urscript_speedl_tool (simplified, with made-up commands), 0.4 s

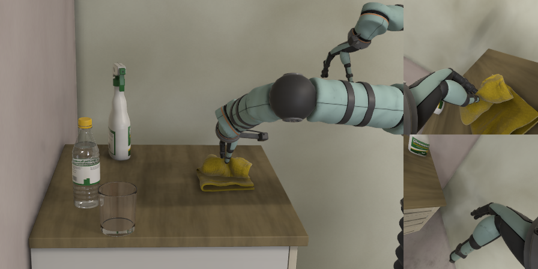R 395 381 1763, 0 100 0, -59 0 81, 81, tips 13 -10 103, 18 89 104, 3 90 105. L 84 560 1567, -3 97 25, 12 25 -96, 1, tips 12 -32 105, 18 -45 106, 4 -46 106. Camera 627, 1 30 95, 100 -3 0

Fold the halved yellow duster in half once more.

right: speedl(in_tool([0.000, 0.001, 0.001, 0.00, 0.00, 0.00]), a=5)
right: rq_move(0)
right: set_thumb([0.000, 0.000, 0.000])
right: set_index([0.000, 0.000, 0.000])
right: set_middle([0.000, 0.000, 0.000])
left: speedl(in_tool([-0.001, 0.039, 0.065, 0.03, 0.00, 0.00]), a=5)
left: rq_move(255)
left: set_thumb([0.000, 0.000, 0.000])
left: set_index([0.000, 0.000, 0.000])
left: set_middle([0.000, 0.000, 0.000])
